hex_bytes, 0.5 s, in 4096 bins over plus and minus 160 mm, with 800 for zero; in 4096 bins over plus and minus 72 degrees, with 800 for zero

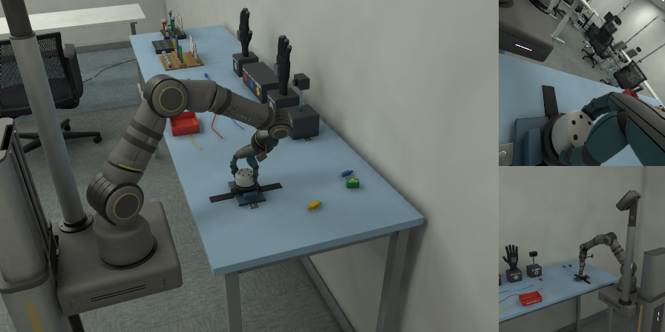R -38 737 1158, 0 100 1, -84 0 54, 49, tips 12 8 105, 18 71 105, 3 70 105. Base. Camera 795, -2 52 85, 100 4 0

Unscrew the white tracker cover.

8017F87FD7FC80A3EF92B800800800800800800800800800800800800
